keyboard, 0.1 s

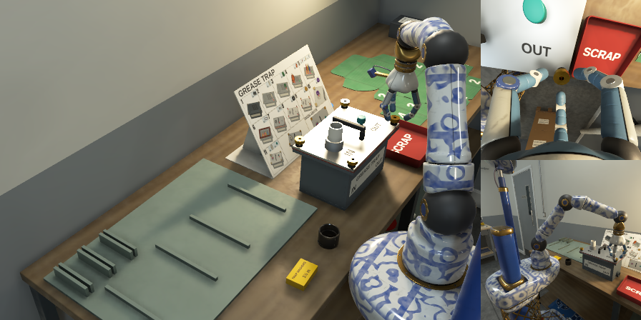R 459 849 1405, 0 100 1, 84 0 54, 47, tips 0 -31 146, 27 16 146, -27 16 147. Base. Camera 1057, 0 59 81, 100 1 0

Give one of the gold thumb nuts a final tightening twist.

> f5 w1 x21 thumb 0 4 0 index -4 -1 0 middle 3 -2 0
